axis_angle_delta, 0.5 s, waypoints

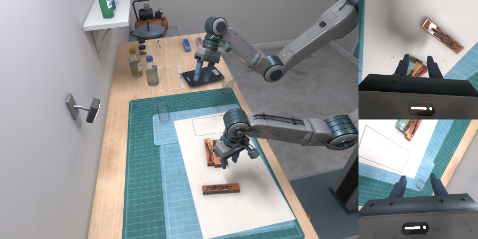R 731 -232 1152, 37 30 -88, 76 44 47, 55. L 719 86 985, 2 -8 -100, 95 33 -1, 40. Camera 960 630 1714, -10 -75 -66, -98 20 -7

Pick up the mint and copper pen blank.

right position: 2.8 14.0 3.8; rotation: 0.97 0.19 -0.17 26.4
left position: -0.3 -6.1 -1.1; rotation: -0.05 -0.05 -1.00 28.6
